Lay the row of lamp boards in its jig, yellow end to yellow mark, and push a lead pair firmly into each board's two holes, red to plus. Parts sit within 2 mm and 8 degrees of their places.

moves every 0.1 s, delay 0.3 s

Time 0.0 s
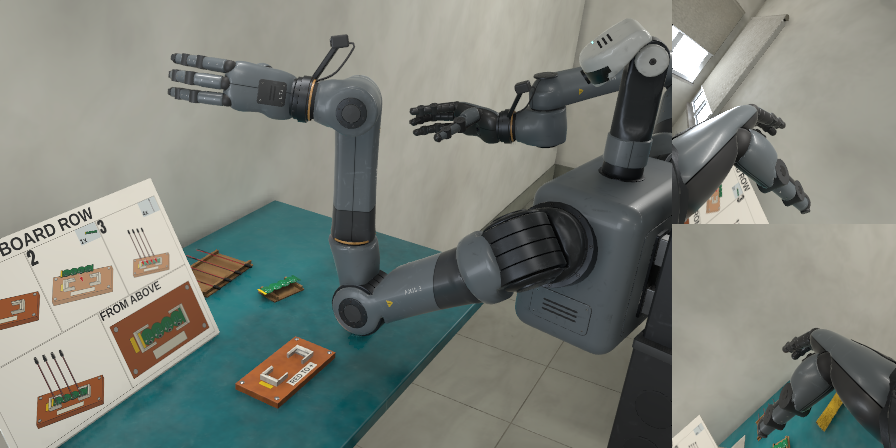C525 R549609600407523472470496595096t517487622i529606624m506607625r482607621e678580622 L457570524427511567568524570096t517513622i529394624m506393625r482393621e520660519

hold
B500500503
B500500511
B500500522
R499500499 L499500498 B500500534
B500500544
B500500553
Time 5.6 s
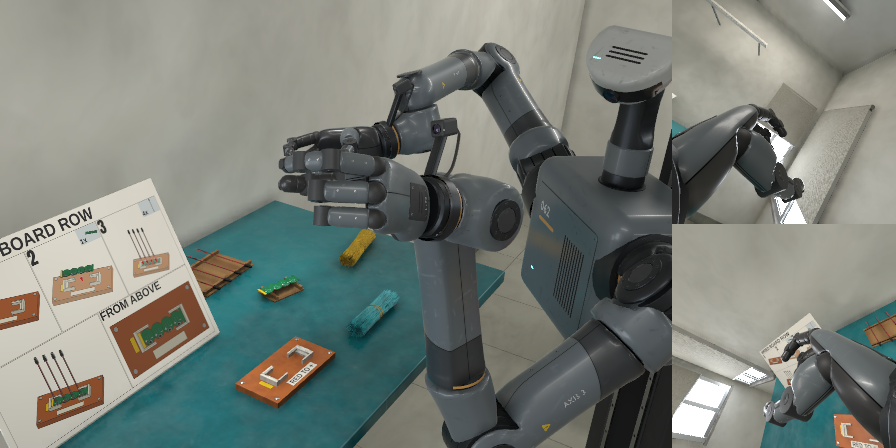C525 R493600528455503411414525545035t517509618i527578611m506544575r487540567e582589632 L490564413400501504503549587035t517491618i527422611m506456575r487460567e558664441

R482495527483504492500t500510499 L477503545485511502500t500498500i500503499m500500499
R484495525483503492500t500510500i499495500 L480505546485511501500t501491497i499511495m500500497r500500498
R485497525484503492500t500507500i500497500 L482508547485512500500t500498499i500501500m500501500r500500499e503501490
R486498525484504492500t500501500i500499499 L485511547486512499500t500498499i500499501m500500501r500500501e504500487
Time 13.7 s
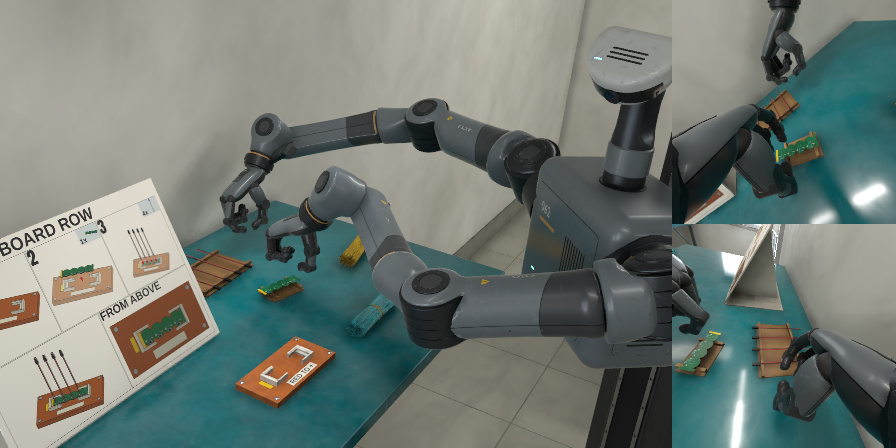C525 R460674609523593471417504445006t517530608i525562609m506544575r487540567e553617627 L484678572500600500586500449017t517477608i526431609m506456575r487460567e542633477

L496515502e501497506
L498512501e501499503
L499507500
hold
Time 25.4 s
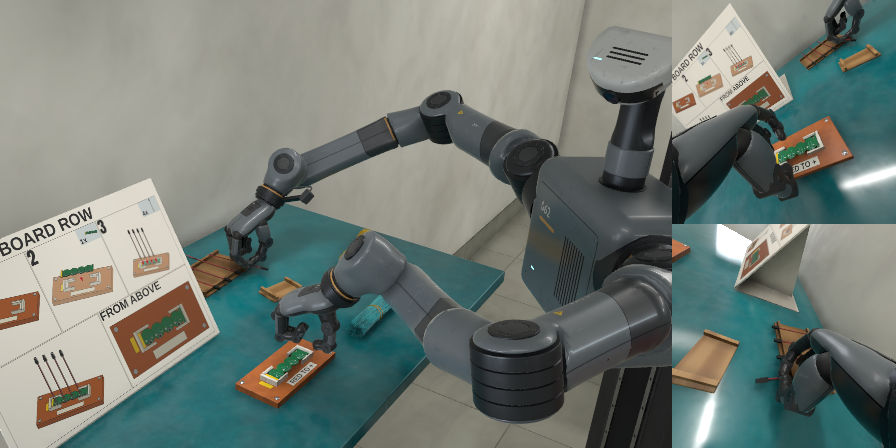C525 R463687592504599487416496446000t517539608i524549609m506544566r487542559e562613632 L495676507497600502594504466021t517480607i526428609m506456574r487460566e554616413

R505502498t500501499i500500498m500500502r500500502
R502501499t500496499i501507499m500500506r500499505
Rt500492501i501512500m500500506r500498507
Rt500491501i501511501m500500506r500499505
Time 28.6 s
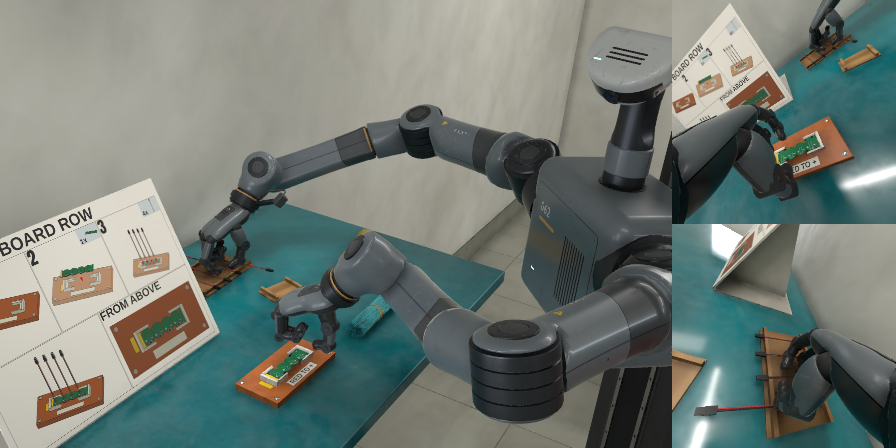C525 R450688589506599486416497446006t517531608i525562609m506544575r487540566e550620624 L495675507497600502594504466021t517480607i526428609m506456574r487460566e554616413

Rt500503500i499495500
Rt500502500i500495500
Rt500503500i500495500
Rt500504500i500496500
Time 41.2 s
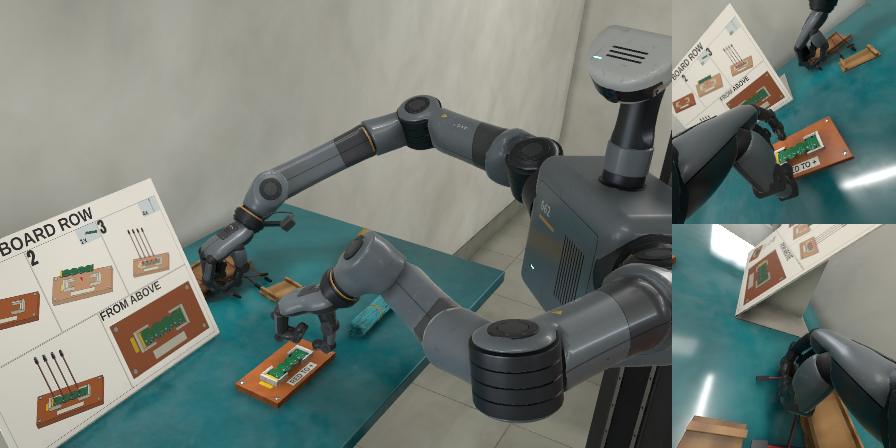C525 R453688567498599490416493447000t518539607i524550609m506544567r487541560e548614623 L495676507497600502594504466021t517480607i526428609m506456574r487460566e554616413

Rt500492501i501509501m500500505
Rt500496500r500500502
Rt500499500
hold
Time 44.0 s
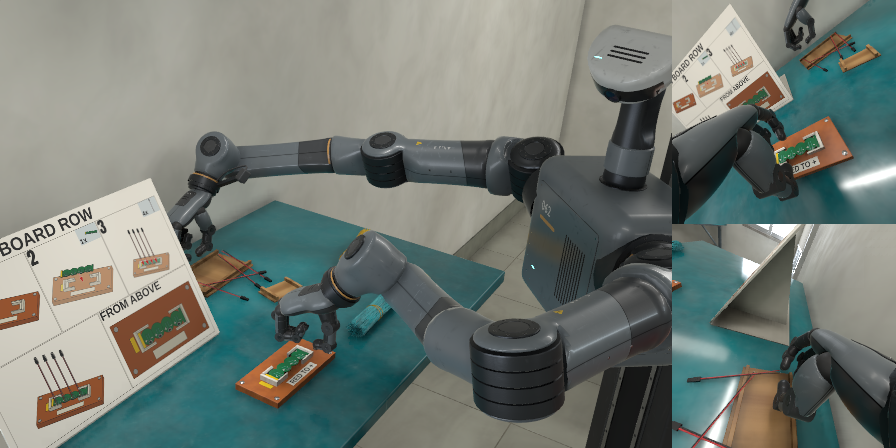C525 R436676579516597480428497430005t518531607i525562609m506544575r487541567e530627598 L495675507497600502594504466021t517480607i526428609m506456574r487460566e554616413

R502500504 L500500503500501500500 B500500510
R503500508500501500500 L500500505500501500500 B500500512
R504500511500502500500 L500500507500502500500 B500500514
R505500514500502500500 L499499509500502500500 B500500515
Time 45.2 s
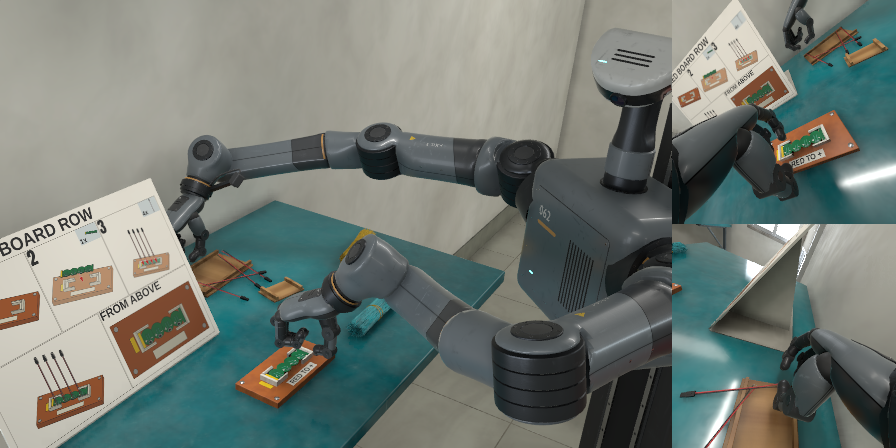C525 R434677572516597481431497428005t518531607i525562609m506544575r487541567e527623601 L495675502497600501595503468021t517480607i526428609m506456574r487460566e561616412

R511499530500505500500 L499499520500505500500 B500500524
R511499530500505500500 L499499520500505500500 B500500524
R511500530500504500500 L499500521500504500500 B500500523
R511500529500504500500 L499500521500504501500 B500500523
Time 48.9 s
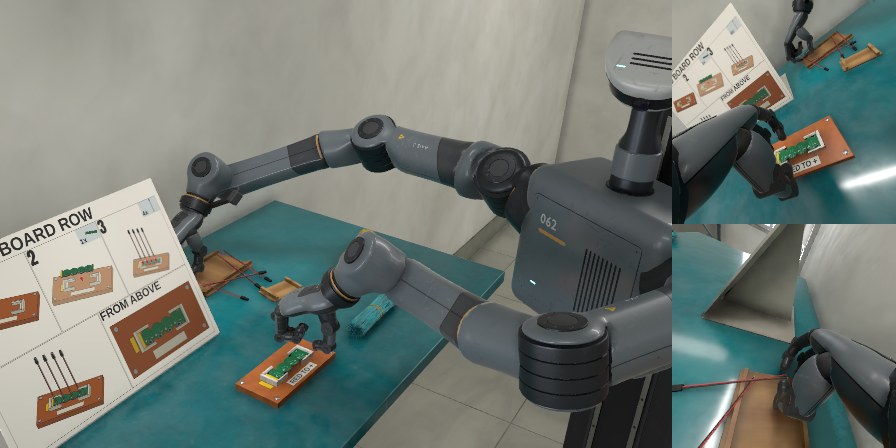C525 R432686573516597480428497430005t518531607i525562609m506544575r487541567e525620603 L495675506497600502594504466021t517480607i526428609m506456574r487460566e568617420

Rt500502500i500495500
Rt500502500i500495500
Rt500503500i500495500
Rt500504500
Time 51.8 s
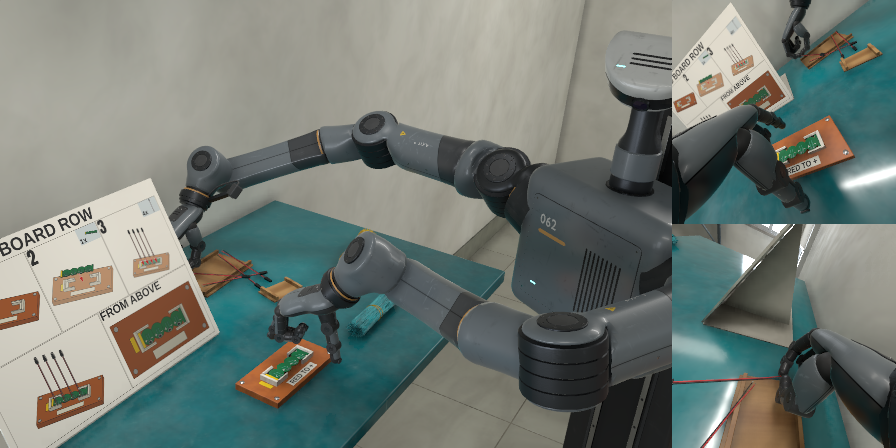C525 R433682573516597480428497430000t517538607i524552610m506544567r487542559e526619603 L495675506497600502594504466071t516512622i529395623m506456574r487460566e568617420

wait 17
R509484500497500497500 L504484514505497504500t500491502i499508502
R519469499494502493500 L507469528509495508500t500485502i498514502
R527464499492503490500 L510462534511494510500t500484501i498515501
R533469499490503489500 L510463534511493510500t500488500i499511500
R535474499488504487500 L508464534512493510500t500490500i499510500e493503514
R535477499487504486500t500503499i500495496m500501499 L507464533512494510500t500488500i499511500e493503515
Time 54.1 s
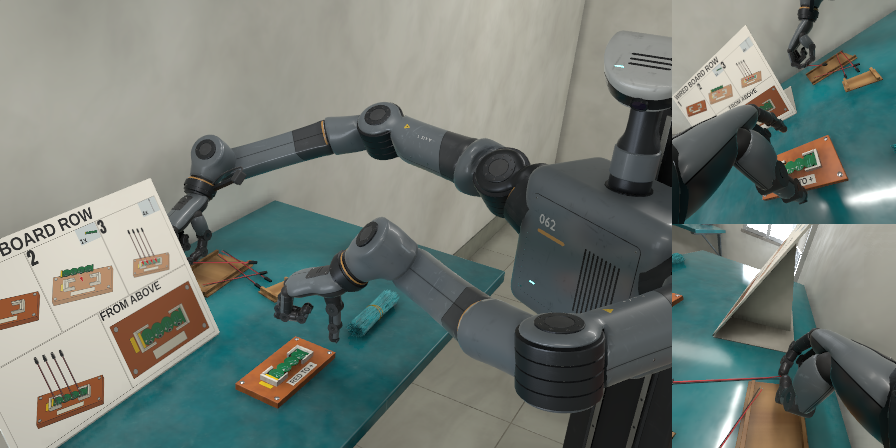C525 R440672572523593473427499432000t517538607i524552610m506544567r487542559e530612607 L497665516487598512595516473050t517499624i528408625m506456574r487460566e568618422

R534479499487504486500 L508464534511494511500t500487500i499511500e492504519
R534480499487505486500 L509465533511493510500t500490500i499511500e491504523
R534480499487505486500i500496497 L509464534512493510500t500493500i499513500e491500525
R534481499487504487500 L508464534511494510500t500493500i499513500
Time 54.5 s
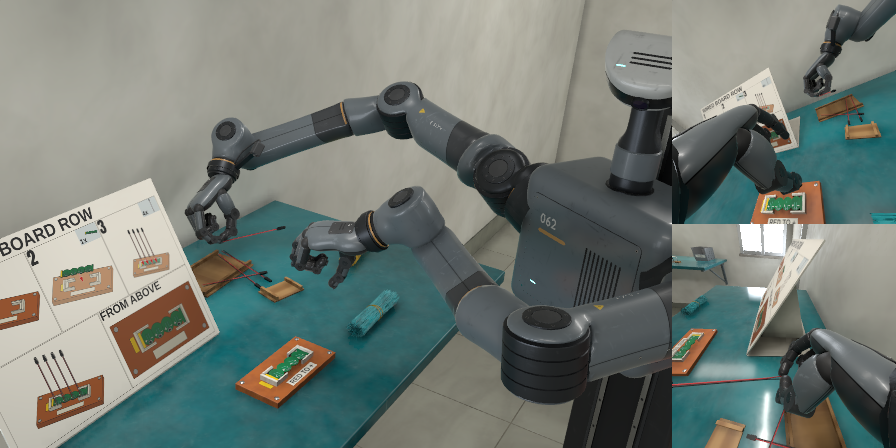C525 R453663572537583458424501435000t517538607i524552609m506544566r487542559e537606612 L499651529472593524594532485032t517487624i527420625m506456574r487460566e565619426

R534481498487504487500 L508464534511494511500t500491500i499507500
R532483498488504488500 L509464534511494511500t500499500i499504499
R520489499492503492500 L509465534512494510500t500495499i499508498m500500499r500500499e494494535
R508496499 L508467531511494509500t500497500i500501500m500500501r500500501
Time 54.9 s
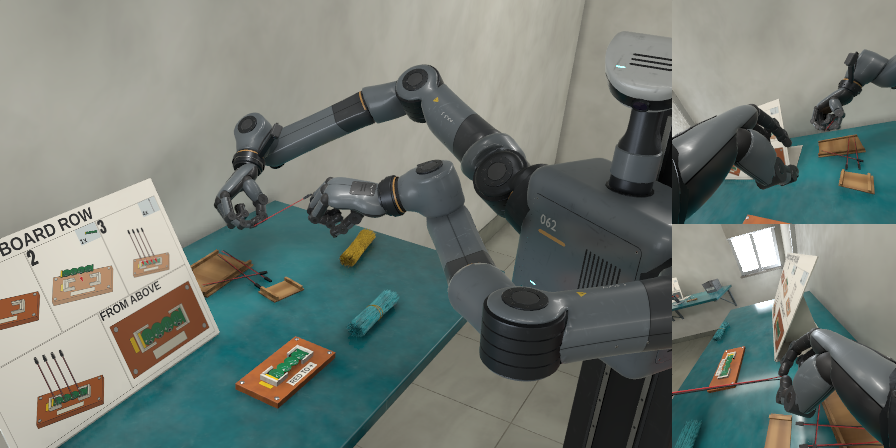C525 R468654572549565442420506440000t517538607i524552609m506545566r487542559e546598615 L501635544456583535588547500014t517476624i525435626m506456574r487460566e561620437

L504480519507496506500t500497500i500501500m500500501r500500501
R499501500 L501494507t501494499i500504499m500500498r500500498
Lt500499500i500499500m500500499r500499500
Lt500499500m500500501r500500501
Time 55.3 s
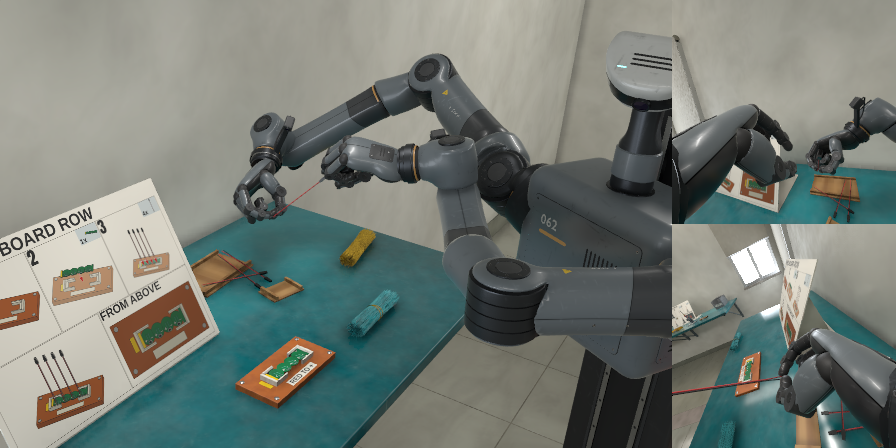C525 R476649571552555435419508442000t517538607i524552609m506545566r487542559e552592616 L504620558442569542580558516007t517471624i525440625m506456575r487460567e558618451

Lr500500501
Lm500500501
L500500500
R500500500
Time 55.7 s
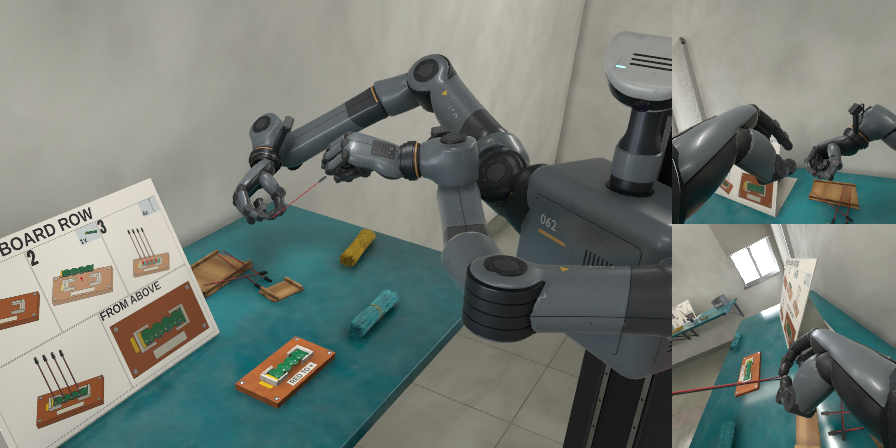C525 R476650571553555435419508442000t517538607i524552609m506545566r487542559e551592616 L504619559440568542579558517005t517469623i525439625m506456575r487460567e558618454

hold
hold
L500504511497501501500e499487508
L500508521494502502500e500477517
L499510523494502502500e501477520
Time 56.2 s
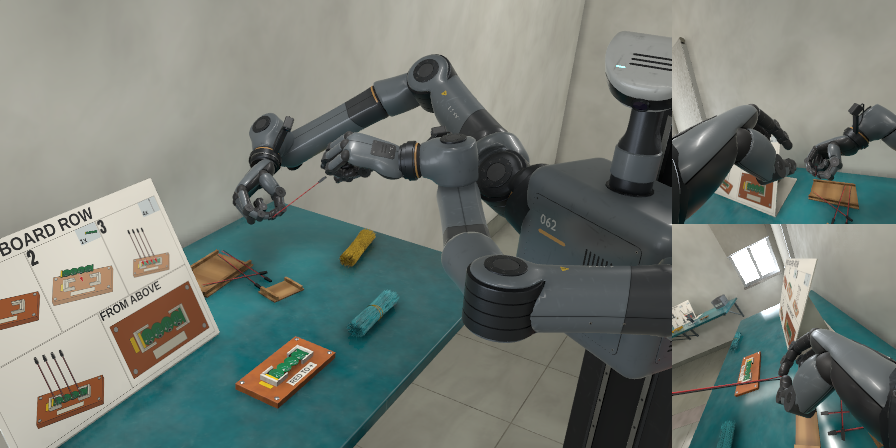C525 R476650571553555435419508442000t517538607i524552609m506545566r487542559e551592616 L504619559441568542579558517005t517469624i525438625m506456575r487460567e558618453

L496510519495501502500e502479518
L494510513496501501500e501493512
L493509507498501501500e500507507
L494507503e500512505
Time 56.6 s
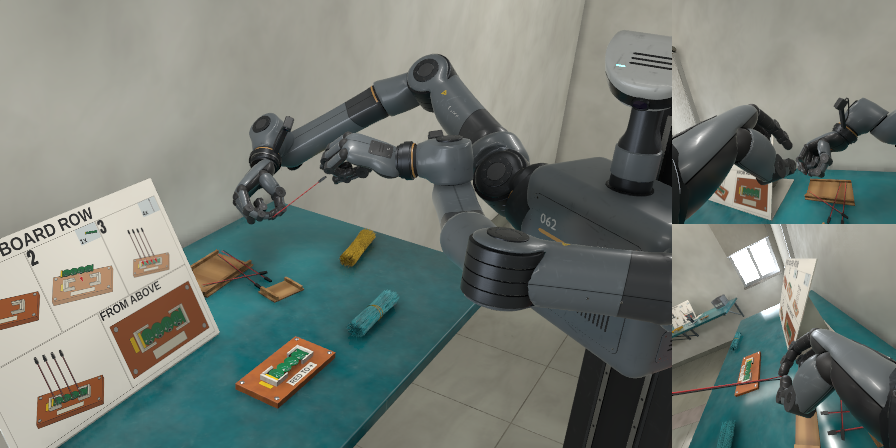C525 R476650571553555435419508442000t517538607i524552609m506545566r487542559e551592616 L503624568440570538578562510005t517469624i525438625m506456575r487460567e558608461

L495506501500500500500e500511503
L497503500
hold
hold
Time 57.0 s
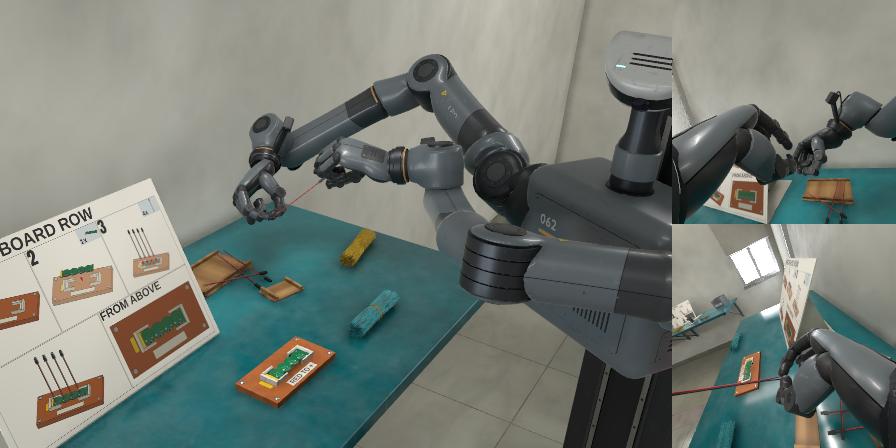C525 R476650571553555435419508442000t517538607i524552609m506545566r487542559e551592616 L500627570439571537578562509005t517469624i525438625m506456575r487460567e558612464

hold
hold
L499501500
L499502500t500497500i500502500e500494499
R500500500 Lt500495500i500504500e500493499
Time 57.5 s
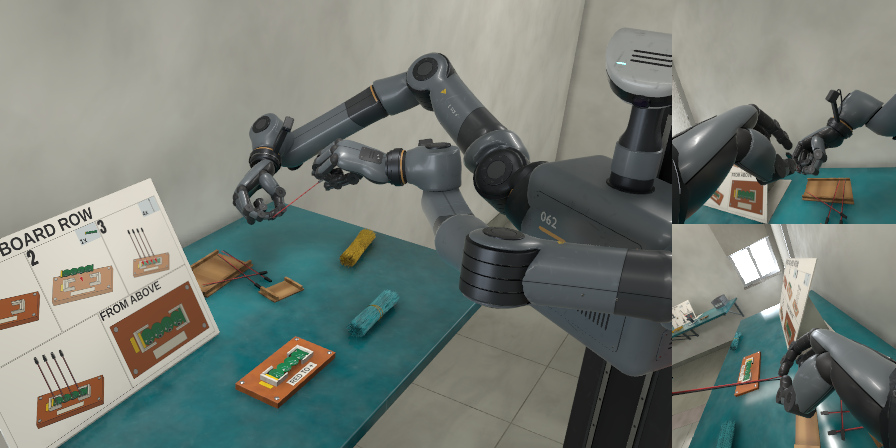C525 R476650571553555435419508442000t517538607i524552609m506545566r487542559e551592616 L500627570440571537578562509005t517469624i525438625m506456575r487460567e558612464

L500500500i500504500
Lt500496500i500505500
Lt500496500i500505500
Lt500496500i500505500
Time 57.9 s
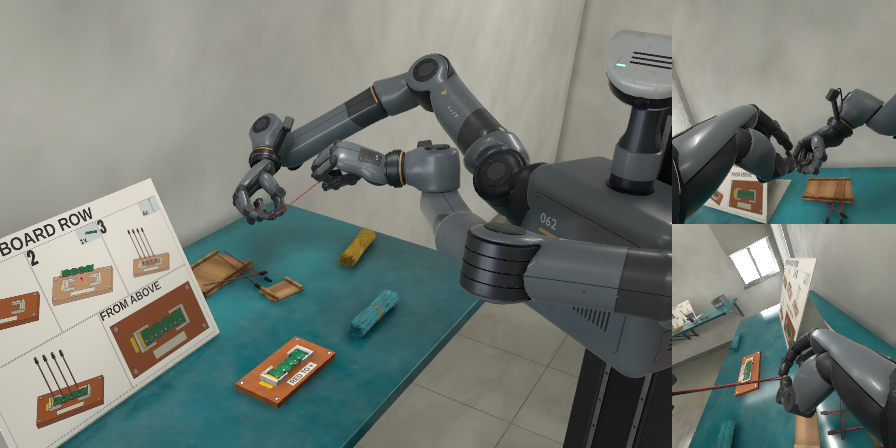C525 R476650571553555435419508442000t517538607i524552609m506545566r487542559e551592616 L499628570440571537578562509001t517466624i525441625m506456575r487460567e558611463

Lt500495500i500505500
Lt500497499i500504499m500500499
Lt501493497i500507496m500500497r500500497
Lt501491496i499509495
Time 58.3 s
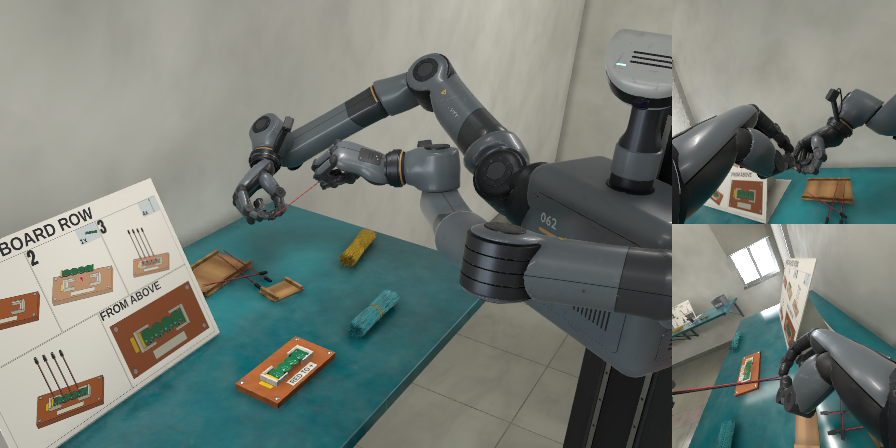C525 R476650571553555435419508442000t517538607i524552609m506545566r487542559e551592616 L499628570440571537578562509000t517462624i524445626m506456575r487460567e558611464

Lm500500497r500500497
Lt502491497i499509497m500500497r500500497
Lm500500497r500500497
Lm500500497r500500497
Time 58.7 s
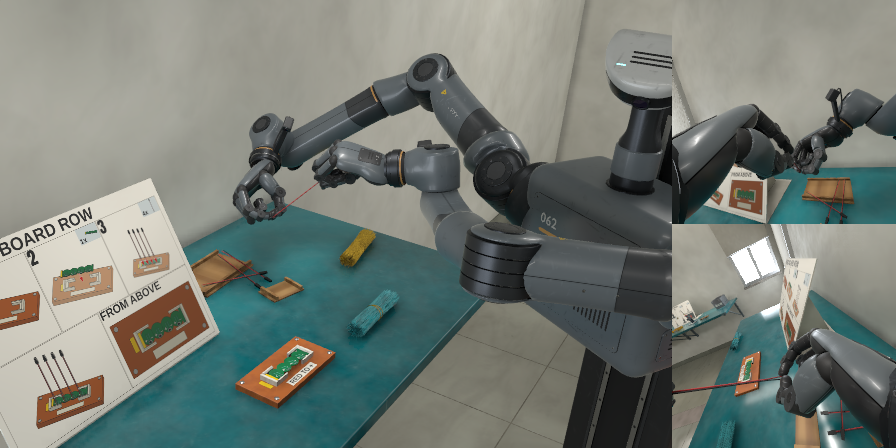C525 R476650571553555435419508442000t517538607i524552609m506545566r487542559e551592616 L499628570440571537578562509000t516461623i524447624m506456572r487460564e558611464

hold
Ri500497498 Lm500500497r500499497
Rt500501500i500499500
Rt500499500i500501500 Lt503491498m500500497r500499498
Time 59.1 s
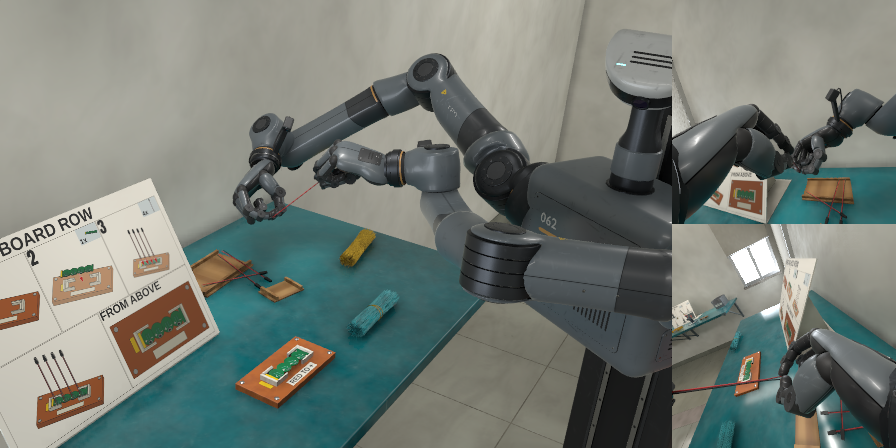C525 R476650571553555435419508442000t517538607i524552609m506545566r487542559e551592616 L499628570440571537578562509000t516461623i524447625m506456569r487460560e558611464

Rt500498500i500502500
Rt500497500i500503500 Lm500499498r500499499
Rt500497500i500503500
Rt500494500i501508500m500500501r500500501
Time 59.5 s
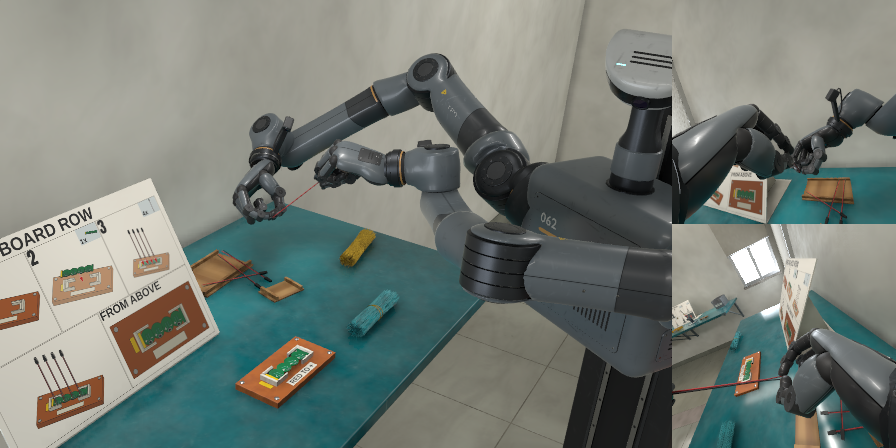C525 R476650571553555435419508442000t517538607i524552609m506545566r487542559e551592616 L499628570440571537578562509000t516461623i524447625m506456565r487459558e558611464

Rt500491502i501511500m500499505r500499504
Rt501494501m500500506r500499505
Rm500500506r500499505
R499501500i500501500m500500504
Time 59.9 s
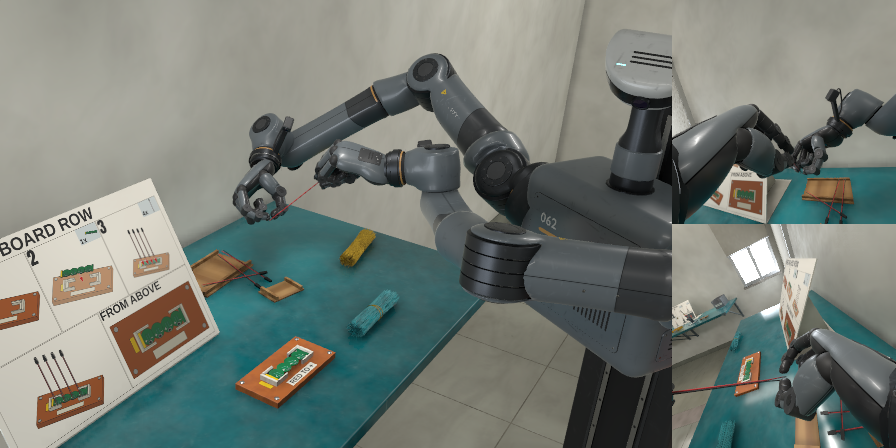C525 R476650571553555435419508442005t517531607i525561609m506544568r487541561e551592616 L499628570440571537578562509000t516461623i524447625m506455564r486458557e558611464

R491509500r500500502
R483517501500499501500
R480520501501497503500m500500501r500500501
R482518501503495506500t500503500i500497500 L498500497500500499500
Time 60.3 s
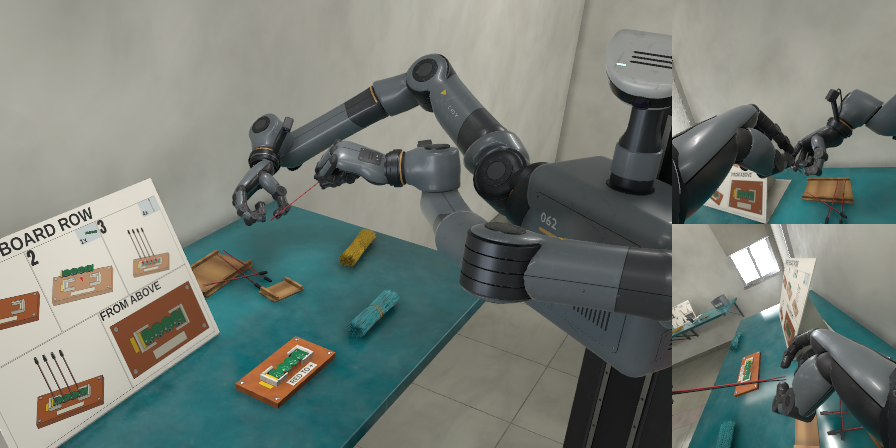C525 R474651571553555435419508442010t517528608i526565609m506544574r487540566e550594616 L499628570440571537578562509000t516461623i524447625m506455564r486458557e558611464

R485515500504492509500t500502499i500498499m500500499 L496498480498499493500e500483482
R487513498504490511500t500501500i500498500m500500501 L493497462496499486500e501476468
R487512497504489512500t500500499i500499499m500499500 L490497452495499482500e502485461
R487512498505489512500t500502499i500497499m500500498r500500498 L490500451496500481500e504493459
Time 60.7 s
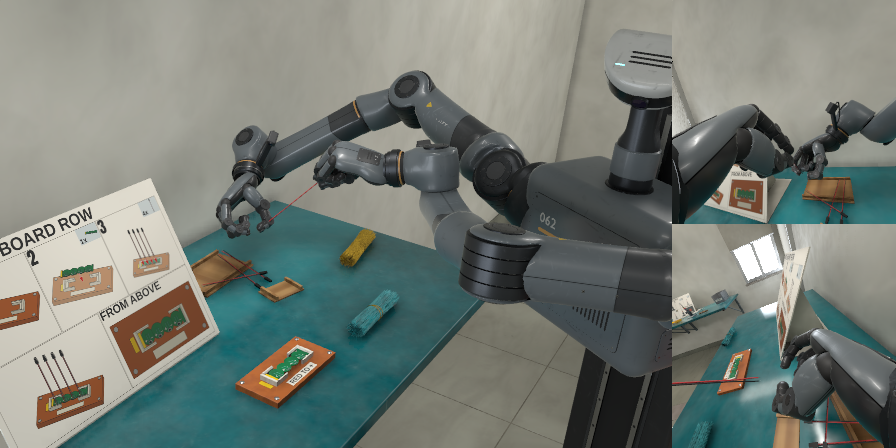C525 R467659572553559439422505437008t517529608i525563609m506544575r487540566e543601615 L499628569441572537579561508000t516461623i524447625m506455564r486458557e558611463

R486511499504488512500t500499500i500499500m500501500r500500501 L490503451496502481500
R486511499504487512500t500501500i500498500m500500499r500500499 L490506451497502481500e506506463
R487510499504486512500t500500501i500501501m500500501r500500501 L490509451498502481500e507511465
R488509499504486511500 L490514450498502481500
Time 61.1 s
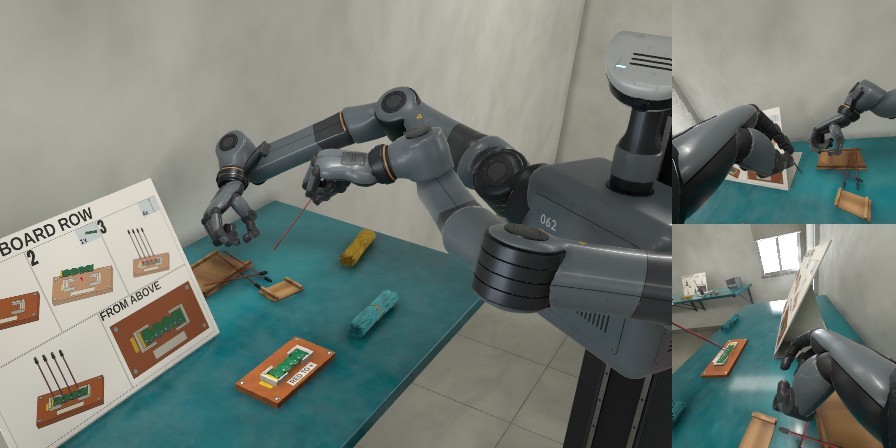C525 R460665571549573453435494424005t518531607i525561608m506544574r487540566e535611611 L496629546465588532593536505000t516461623i524447625m506455564r486458557e560604443

R488508499504487511500m500500501 L490516451498502482500
R489507500505487511500 L492518454498502482500
R491507500506487511500 L495519463498502484500
R492506500506487511500 L498518474498501488500
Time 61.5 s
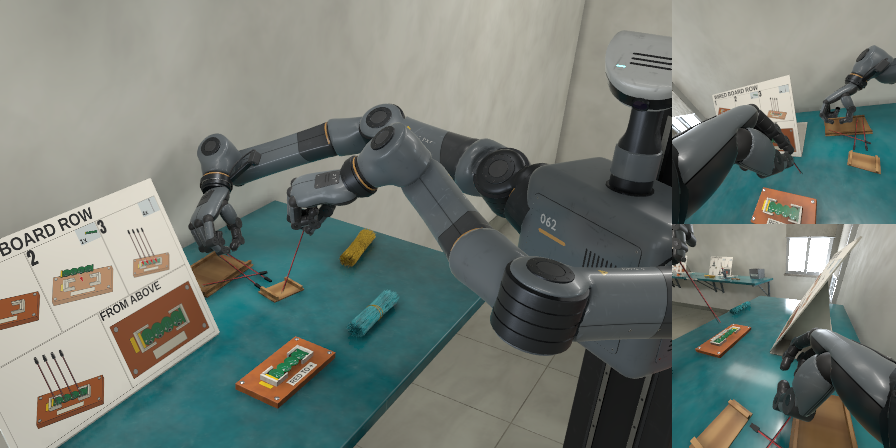C525 R455669571544582464451489413005t517530608i525562609m506544574r487540566e529616607 L493633527488594531599512502000t516461623i524447625m506455564r486458557e563607432

R492505500506487511500 L502517488498501492500t504491497i499510496m500500499
R493505500506488510500 L505514499499500495500
R493506500507488510500 L504508503
R493506500507487511500 L502503502
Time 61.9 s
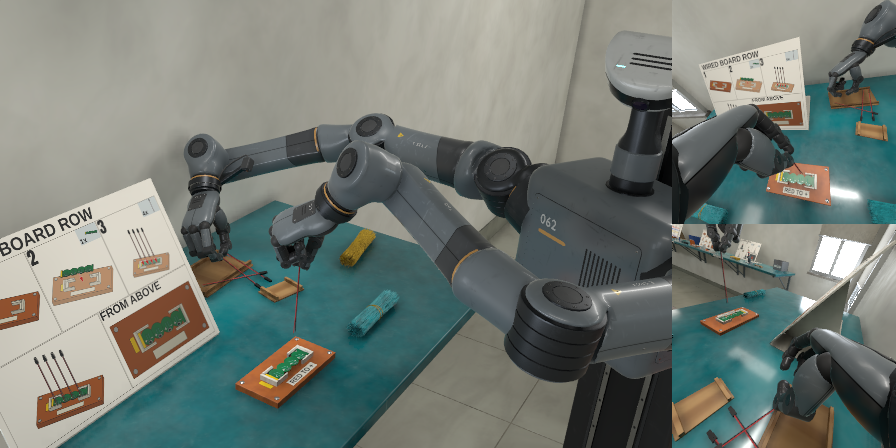C525 R451672572535591479471489405006t517530608i525562609m506544575r487540567e524619601 L493642513509595530600491499000t516461623i524447625m506455564r486458557e566610425

R492505500507487511500
R492505500507487510500
R492505499507487509500
R492506499507487508500
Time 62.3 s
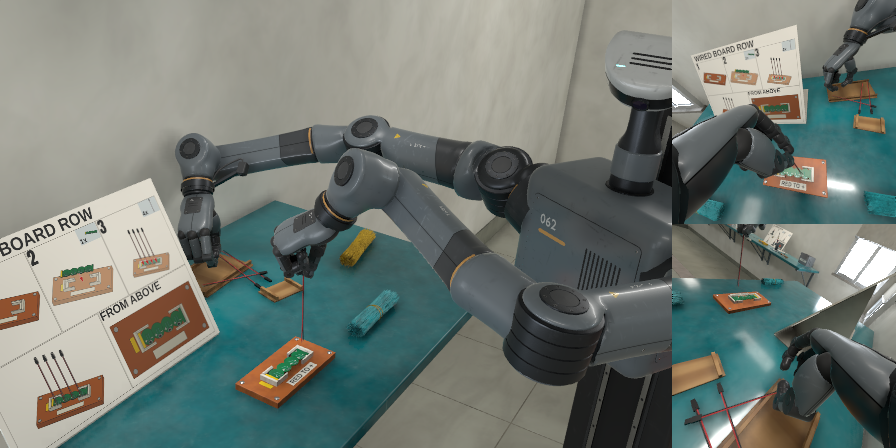C525 R447675572522597493490495401006t517530608i525562609m506544575r487540567e521620598 L494645513512595529599488499000t517461623i524447625m506455563r486458557e566612425

R495503499504492506500
hold
hold
R500500500500500500500
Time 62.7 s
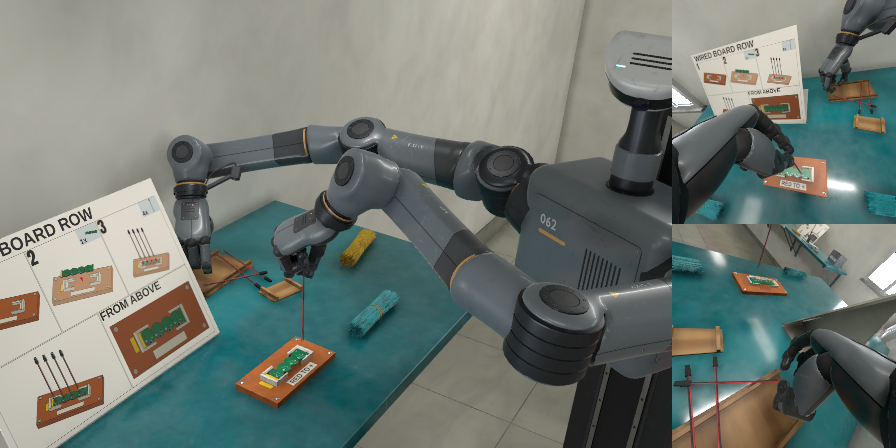C525 R443678572508600505509504401006t517530608i525562609m506544575r487540567e519619594 L494645513512595529599488500000t517461623i524447625m506455563r486458557e566612425

hold
hold
hold
hold
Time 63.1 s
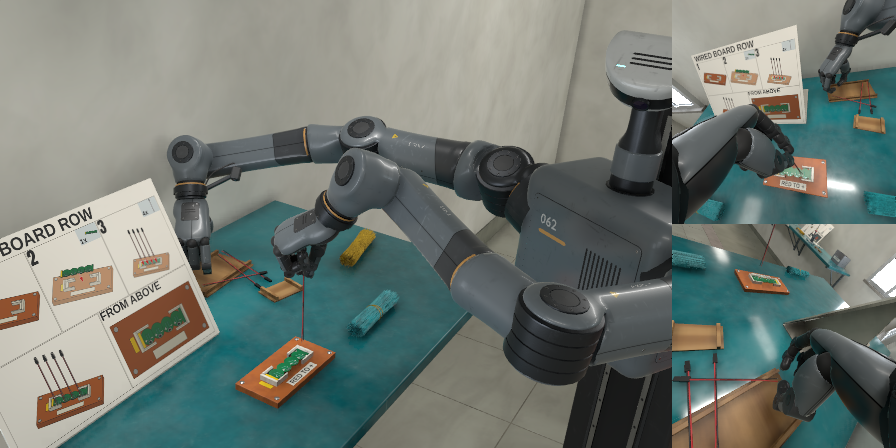C525 R443678572507600505509505401006t517530608i525562609m506544575r487540567e519619594 L494645513511595529599488500000t517461623i524447625m506455563r486458557e566612425

L502506501500501500500
L503513501500502501500
L503516502500502501500e501506497
L503514502500502501500e501505497
L502509501e501503497
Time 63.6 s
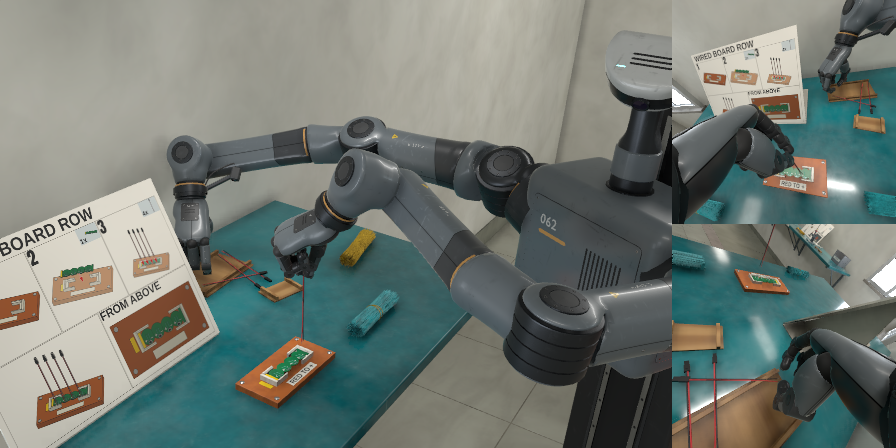C525 R443678572507600505509505401006t517530608i525562609m506544575r487540567e519619594 L494645514512595529599488499000t517461623i524447625m506455563r486458557e566612425

hold
hold
hold
hold
